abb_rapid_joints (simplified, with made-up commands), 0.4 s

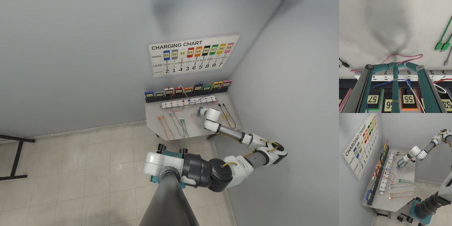R joints 57 63 -88 137 36 -69 2, 484 -168 59, 41 15 -90, 12 97 22, 0, tips 0 -5 201, 5 4 201, -4 3 201. Torso joints 431. Base. Camera 37 2 1080, 35 8 -93, 20 -98 0
MoveAbsJ [57.0,63.0,-88.1,137.4,36.2,-69.1,1.6], v10, fine, tool0;
g_MoveTo 0.0;
Set_thumb [0.0,-4.9,200.6];
Set_index [5.1,4.4,200.6];
Set_middle [-4.3,2.8,200.7];
Set_torso [430.8];
Set_base [0.0,0.0,0.0];

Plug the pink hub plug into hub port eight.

MoveAbsJ [52.0,65.4,-92.4,138.0,25.0,-64.5,5.1], v100, fine, tool0;
g_MoveTo 6.7;
Set_thumb [0.0,7.2,195.7];
Set_index [-9.0,-4.7,194.1];
Set_middle [9.7,-5.5,194.3];
Set_base [0.0,0.1,0.0];
